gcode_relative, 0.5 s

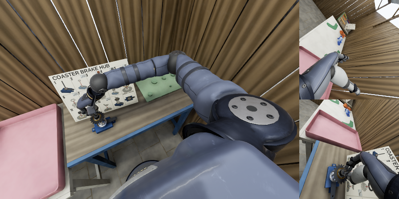R 497 26 1019, 0 0 -100, 57 82 0, 8, tips 15 33 124, 24 56 125, 6 56 125, -10 43 56, -22 41 51. L 476 443 1339, 100 1 7, -2 -92 40, 96, tips 15 12 123, 21 -106 124, 4 -106 125, -13 -107 122, -28 -104 102. Base. Head -36 55. Camera 109 -43 1518, 47 -34 -82, -59 -80 0

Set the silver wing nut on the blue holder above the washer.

T1 G91 G1 X1.8 Y-0.9 Z-2.2 A0.0 B0.0 C0.0 S0.0
T1 M100 (middle) -0.2 -1.2 -0.9
